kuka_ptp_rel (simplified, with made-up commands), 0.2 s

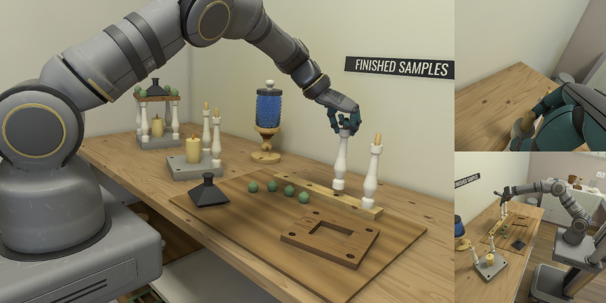R joints 20 49 35 67 106 -60 -57, 675 -82 1014, 42 7 -91, 17 -98 0, 11, tips 13 23 104, 13 56 105, 5 37 56. Torso joints 578. Base. Camera -38 -480 1199, 63 72 -30, 76 -65 2

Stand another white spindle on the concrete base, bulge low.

PTP_REL {A1 0.03, A2 -0.31, A3 0.24, A4 -0.42, A5 0.39, A6 -0.46, A7 -0.66}
GRIP(0.0)
SET_middle({middle_x 0.0, middle_y 0.0, middle_z -1.4})
